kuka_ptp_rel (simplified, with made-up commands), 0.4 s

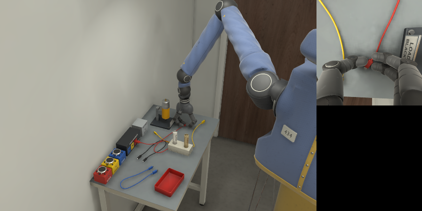R joints 51 127 -115 114 -31 4 139, -4 -806 5, -2 6 -100, 40 -92 -6, 9, tips 0 -15 159, 15 15 159, -15 17 161. Torso joints 746. Base. Camera 1133 431 1243, -50 -67 -54, -79 61 -2

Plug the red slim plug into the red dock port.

GRIP(4.3)
SET_thumb({thumb_x 0.0, thumb_y 4.9, thumb_z 0.1})
SET_index({index_x 0.0, index_y 1.5, index_z 0.0})
SET_middle({middle_x 0.0, middle_y -0.1, middle_z -1.0})
